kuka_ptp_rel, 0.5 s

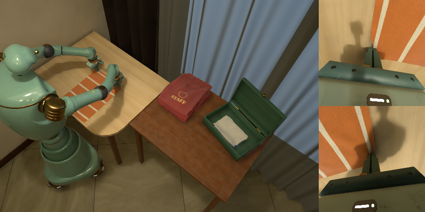R joints 68 5 -83 42 87 -80 -28, 583 -92 20, 10 1 -99, 99 0 10, 2. L joints 67 15 -84 50 88 -80 -29, 582 153 18, 10 0 -100, -100 0 -10, 2. Torso joints 368. Base. Camera -130 -1100 1615, 41 34 -84, 66 -75 2

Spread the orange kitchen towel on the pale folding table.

R: PTP_REL {A1 -0.13, A2 0.22, A3 -0.29, A4 0.28, A5 -1.98, A6 2.35, A7 0.19}
R: GRIP(18.2)
L: PTP_REL {A1 -0.10, A2 0.55, A3 -0.16, A4 0.85, A5 -2.55, A6 2.56, A7 0.37}
L: GRIP(19.8)
